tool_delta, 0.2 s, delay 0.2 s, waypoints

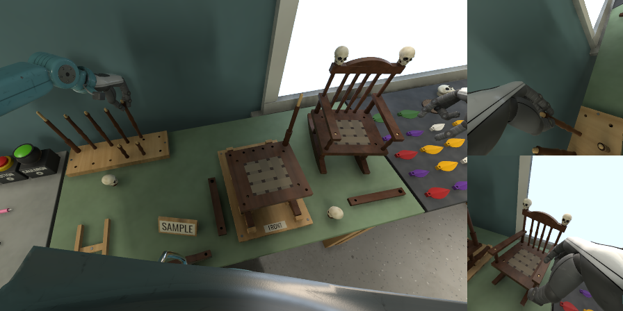R 497 412 365, -42 90 -4, -7 1 100, 39, tips 15 9 124, 15 84 125, 6 44 75. L -352 494 518, 0 100 0, -28 0 -96, 5, tips 15 -37 124, 24 -56 126, 6 -58 125. Base. Camera 1460, 0 84 55, 100 0 0

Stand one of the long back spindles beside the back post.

R500500501499500501499t500500500i500499500m500500500 L588494457500500500495t500497499i500502500m500501500 B500500500
